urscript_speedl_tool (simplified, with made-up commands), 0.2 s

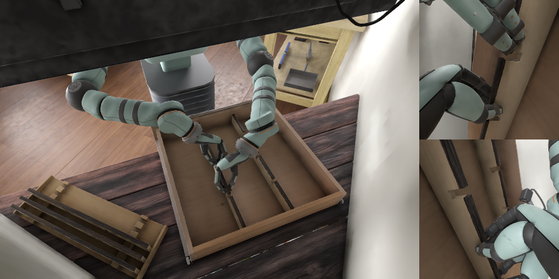R -1 579 400, 16 88 -45, 93 1 36, 3, tips 13 31 105, 17 47 105, 2 47 105. L 29 583 311, -1 83 -56, 95 18 24, 4, tips 13 -30 104, 19 -46 105, 4 -47 105. Base. Camera 1452, -3 76 65, 100 3 0

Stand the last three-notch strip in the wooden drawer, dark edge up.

right: speedl(in_tool([0.001, 0.001, 0.003, 0.00, 0.00, 0.00]), a=5)
right: rq_move(255)
right: set_thumb([0.000, 0.000, 0.000])
right: set_index([0.000, 0.000, 0.000])
right: set_middle([0.000, 0.000, 0.000])
left: speedl(in_tool([-0.003, 0.001, 0.005, 0.00, 0.00, 0.00]), a=5)
left: rq_move(255)
left: set_thumb([0.000, 0.000, 0.000])
left: set_index([0.000, 0.000, 0.000])
left: set_middle([0.000, 0.000, 0.000])
set_base([0.000, 0.000, 0.00])
